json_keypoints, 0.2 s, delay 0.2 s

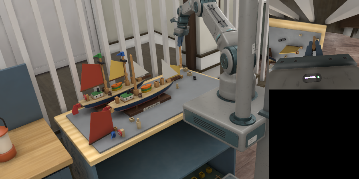R 722 -287 204, 20 5 -98, 20 -98 -1, 8. Base. Camera -567 868 703, 78 -46 -42, -55 -82 -13
{"arm": {"points": [698.2, -292.6, 321.8, 718.8, -272.9, 204.3, 724.5, -300.5, 204.1]}, "base": [0.0, 0.0, 0.000]}

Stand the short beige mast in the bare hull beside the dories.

{"arm": {"points": [698.9, -214.0, 378.8, 721.0, -199.1, 261.4, 724.4, -218.8, 261.2]}}
